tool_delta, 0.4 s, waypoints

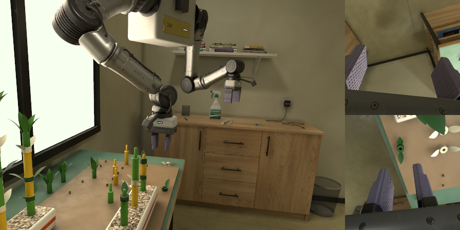R -28 251 777, 0 100 0, -97 0 23, 31. L 322 132 1241, 0 100 0, -60 0 -80, 94. Base. Camera 441, 1 18 98, 100 -4 0

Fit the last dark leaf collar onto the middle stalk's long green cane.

R469489633500500518500 L500500500 B500500500
